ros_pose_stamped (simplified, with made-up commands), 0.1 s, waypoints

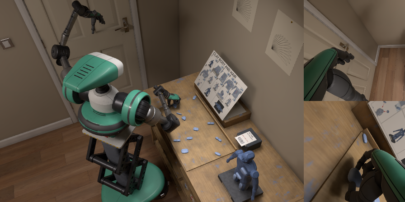R 485 -201 25, -14 -21 -97, 83 -55 0, 17, tips 17 24 106, 17 68 107, 7 45 63, -10 41 57, -22 41 52. L 432 306 629, 0 0 -100, -100 0 0, 96, tips 15 12 123, 21 -106 124, 4 -106 125, -13 -107 122, -28 -104 102. Base. Camera -758 -822 1633, 56 37 -74, 47 -88 -9
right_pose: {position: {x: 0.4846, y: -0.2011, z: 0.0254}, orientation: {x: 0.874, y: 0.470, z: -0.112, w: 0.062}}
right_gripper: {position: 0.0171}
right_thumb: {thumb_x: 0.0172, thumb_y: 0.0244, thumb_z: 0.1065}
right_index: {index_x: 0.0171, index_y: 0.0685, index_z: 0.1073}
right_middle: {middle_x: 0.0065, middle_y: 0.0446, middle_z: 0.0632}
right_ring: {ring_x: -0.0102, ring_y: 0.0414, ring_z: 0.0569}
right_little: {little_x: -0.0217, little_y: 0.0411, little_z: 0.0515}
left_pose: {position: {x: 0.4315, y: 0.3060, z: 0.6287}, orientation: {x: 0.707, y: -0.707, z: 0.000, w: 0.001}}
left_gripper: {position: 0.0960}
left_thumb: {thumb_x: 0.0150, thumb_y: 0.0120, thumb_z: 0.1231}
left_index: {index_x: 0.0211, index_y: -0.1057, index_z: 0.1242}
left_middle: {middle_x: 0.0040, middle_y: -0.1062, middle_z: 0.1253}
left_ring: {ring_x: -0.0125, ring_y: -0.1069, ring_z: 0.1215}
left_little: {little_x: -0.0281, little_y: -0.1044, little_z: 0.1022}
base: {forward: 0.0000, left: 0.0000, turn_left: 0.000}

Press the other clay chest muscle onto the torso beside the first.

right_pose: {position: {x: 0.4757, y: -0.2174, z: 0.0388}, orientation: {x: 0.901, y: 0.425, z: -0.081, w: 0.001}}
right_gripper: {position: 0.0135}
right_thumb: {thumb_x: 0.0171, thumb_y: 0.0264, thumb_z: 0.1055}
right_index: {index_x: 0.0174, index_y: 0.0655, index_z: 0.1064}
right_middle: {middle_x: 0.0065, middle_y: 0.0445, middle_z: 0.0664}
right_ring: {ring_x: -0.0105, ring_y: 0.0414, ring_z: 0.0570}
right_little: {little_x: -0.0216, little_y: 0.0408, little_z: 0.0527}
left_pose: {position: {x: 0.4309, y: 0.3056, z: 0.6288}, orientation: {x: 0.707, y: -0.707, z: 0.000, w: 0.000}}
base: {forward: -0.0002, left: 0.0003, turn_left: -0.001}
